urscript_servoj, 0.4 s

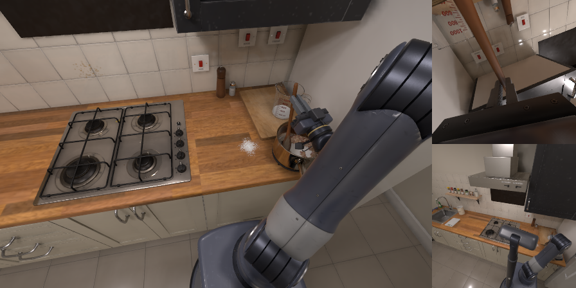R joints 52 33 116 120 86 -152, 472 -215 268, 97 16 18, -17 99 2, 10. Torso joints 566. Base. Head -10 52. Camera 15 140 675, 61 -11 -79, -17 -99 0
servoj([0.9124, 0.5782, 2.0307, 2.0866, 1.4932, -2.6554])
rq_move(232)
set_torso([0.566])
set_base([0.000, 0.000, 0.0000])
set_head([-0.1731, 0.9063])

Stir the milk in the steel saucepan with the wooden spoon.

servoj([1.1432, 0.6191, 1.9418, 1.8830, 1.5897, -2.5627])
rq_move(255)
set_base([0.000, 0.000, 0.0002])
